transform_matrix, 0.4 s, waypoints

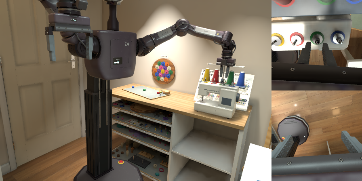R 399 -433 1201, 0 0 -100, 0 -100 0, 110. L 489 636 1040, 0 0 -100, 100 2 0, 25. Base. Camera 959 -711 1251, -68 69 -25, 71 71 3
right matrix: 1.000 0.000 -0.002 0.399 0.000 -1.000 0.000 -0.433 -0.002 0.000 -1.000 1.201; gripper: 0.110
left matrix: -0.024 1.000 0.001 0.489 1.000 0.024 0.001 0.636 0.001 0.001 -1.000 1.040; gripper: 0.025
base: 0.000 0.000 0.000

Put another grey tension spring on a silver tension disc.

right matrix: 1.000 0.000 -0.001 0.399 0.000 -1.000 0.001 -0.433 -0.001 -0.001 -1.000 1.201
left matrix: -0.016 1.000 0.000 0.428 1.000 0.016 0.003 0.648 0.003 0.000 -1.000 1.061
